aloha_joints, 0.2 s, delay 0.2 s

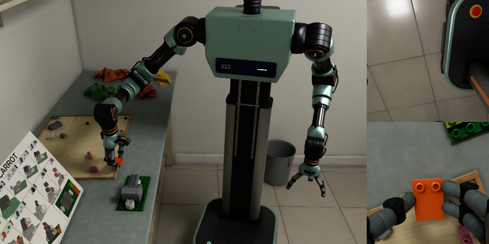R joints -3 46 99 47 -103 12, 365 -455 859, -17 0 -99, 98 -9 -17, 26, tips 0 -21 145, 12 22 147, -12 22 146. L joints -52 13 102 10 -50 93, 66 300 639, 0 0 -100, 0 -100 0, 126, tips 0 75 145, 12 -74 147, -12 -74 147. Torso joints 767. Base. Camera 1403 164 1681, -83 -27 -49, -30 95 -2
[-0.900, 0.222, 1.777, 0.181, -0.877, 1.626, 1.00, 0.000, 0.075, 0.145, 0.012, -0.074, 0.147, -0.012, -0.074, 0.147, -0.051, 0.804, 1.730, 0.822, -1.802, 0.204, 0.20, 0.000, -0.021, 0.145, 0.012, 0.022, 0.147, -0.012, 0.022, 0.146, 0.767, 0.000, 0.000, 0.000]

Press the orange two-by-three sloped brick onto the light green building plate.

[-0.900, 0.222, 1.777, 0.181, -0.877, 1.626, 1.00, 0.000, 0.075, 0.145, 0.012, -0.074, 0.147, -0.012, -0.074, 0.147, -0.074, 0.717, 1.838, 0.676, -1.816, 0.886, 0.08, 0.000, 0.001, 0.135, 0.012, 0.003, 0.140, -0.012, 0.003, 0.139, 0.767, 0.000, 0.000, 0.000]
